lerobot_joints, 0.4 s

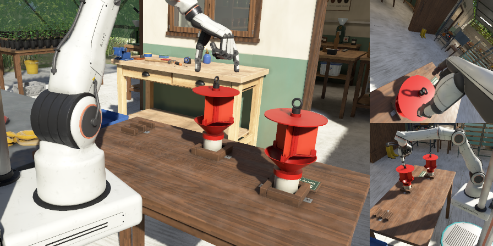R joints -30 25 72 -68 91 59, 695 205 1199, 3 -5 -100, 67 -74 6, 83, tips 22 -5 177, 22 137 178, 9 62 106, -14 57 94, -30 55 84. Torso joints 577. Base. Camera -193 -709 1392, 60 74 -31, 78 -62 4
{"j1.pos": -29.9, "j2.pos": 25.4, "j3.pos": 72.4, "j4.pos": -67.6, "j5.pos": 91.0, "j6.pos": 58.7, "grip.pos": 61, "thumb_x.pos": 21.9, "thumb_y.pos": -5.0, "thumb_z.pos": 176.7, "index_x.pos": 21.6, "index_y.pos": 136.6, "index_z.pos": 178.2, "middle_x.pos": 8.8, "middle_y.pos": 62.1, "middle_z.pos": 106.0, "ring_x.pos": -14.1, "ring_y.pos": 57.3, "ring_z.pos": 93.6, "little_x.pos": -30.0, "little_y.pos": 55.4, "little_z.pos": 84.4, "t1.pos": 577.1, "forward.pos": 0.0, "left.pos": 0.0, "turn_left.pos": 0.0}

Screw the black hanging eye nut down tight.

{"j1.pos": -23.9, "j2.pos": 13.6, "j3.pos": 89.2, "j4.pos": -46.1, "j5.pos": 55.3, "j6.pos": 37.2, "grip.pos": 41, "thumb_x.pos": 21.9, "thumb_y.pos": 15.9, "thumb_z.pos": 176.6, "index_x.pos": 21.7, "index_y.pos": 119.1, "index_z.pos": 178.3, "middle_x.pos": 8.7, "middle_y.pos": 62.0, "middle_z.pos": 105.8, "ring_x.pos": -13.9, "ring_y.pos": 56.9, "ring_z.pos": 92.9, "little_x.pos": -29.9, "little_y.pos": 55.3, "little_z.pos": 84.0, "t1.pos": 577.0, "forward.pos": 0.1, "left.pos": 0.0, "turn_left.pos": 0.0}
